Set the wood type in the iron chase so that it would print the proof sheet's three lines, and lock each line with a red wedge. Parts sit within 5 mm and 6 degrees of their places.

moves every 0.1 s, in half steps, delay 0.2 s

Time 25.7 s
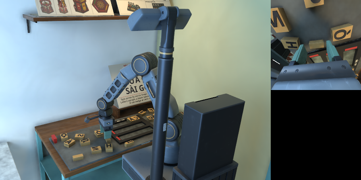C521 R465686554500600500459500591060e514573524

R501526502500508500500
R501524502
R500518500
R500512500500500500480
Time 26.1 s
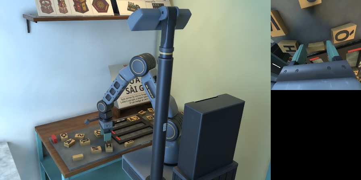C521 R466691554500600500464500593060e511575526

hold
hold
hold
hold
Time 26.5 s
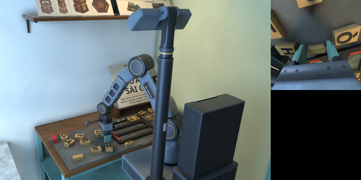C521 R466693554500600500464500593060e511576527

hold
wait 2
R500498500
R500484500
R500470500
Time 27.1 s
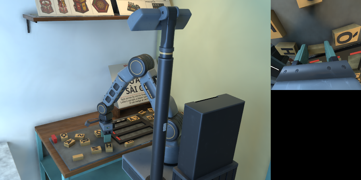C521 R466693554500600500464500593049e511576527

R501456502
R503452507500498500500
R513464527503496501500
R525480550503494501500
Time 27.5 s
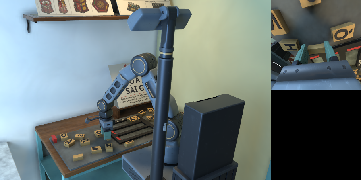C521 R466685554500600500464500593049e516572524

R538490577503490501500
R548492597503486501500
R554496605504486500500
R555500607505486502500
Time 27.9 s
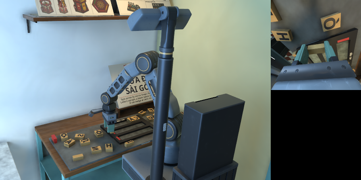C521 R471681564499600501460498591049e519572527

R556502609505486502500
R554506605504486500500
R549510592504486500500
R540514577504490500500
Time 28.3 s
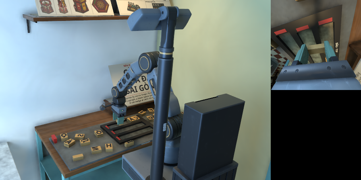C521 R484681591497600504449495586049e524575539

R525520550504494500500
R511524526
R504520509
R501516502
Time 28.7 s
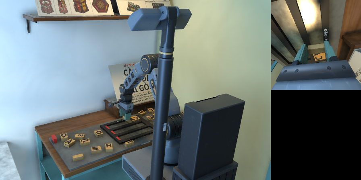C521 R491684605496600506443493582049e525579546

hold
R499504498
hold
hold
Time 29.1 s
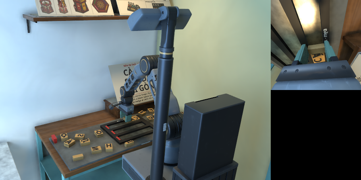C521 R491687606496600506443492582049e524580548

hold
R500502500
R501506502498500501500
R503508503
R504508500
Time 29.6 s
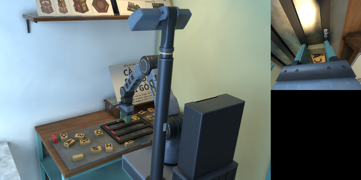C521 R491688605496600506443493582049e524580548

R504506498497500499500
R502508499495500498500
R503510501493500494500
R503510503493500494500
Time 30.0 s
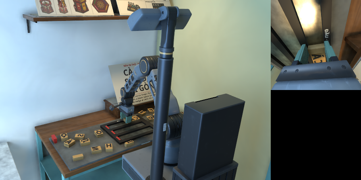C521 R492689606496600504443494582049e524581549

R503510503494500496500
R503508503
R503504503
hold
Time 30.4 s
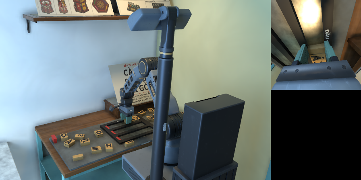C521 R492691606499600500443500582049e523584551

hold
hold
R500500500
hold
hold
hold
R501500502500500500511
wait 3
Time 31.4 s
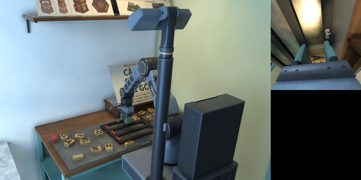C521 R492691606499600500443500582049e523584551

hold
hold
R500496500
R500488500
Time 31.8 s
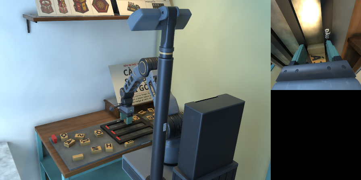C521 R492691607499600500443500582060e523584552

R502478499
R507474501499502498500
R518474508499504498500
R539482521500506500500
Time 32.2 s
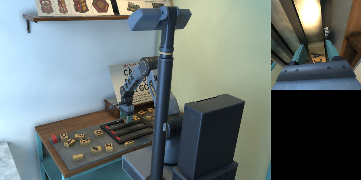C521 R493688606500600500443500582060e523583550

R559492534500510500500
R574494550500514500500
R581494560500516500500
R582496568500516500500
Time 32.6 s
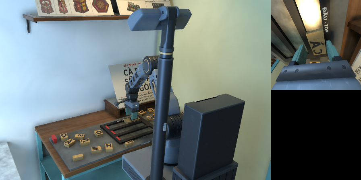C521 R502685612500600499449500586060e528581551

R579498571500516500500
R576500575502516499500
R572502576502516499500
R568506582502516499500
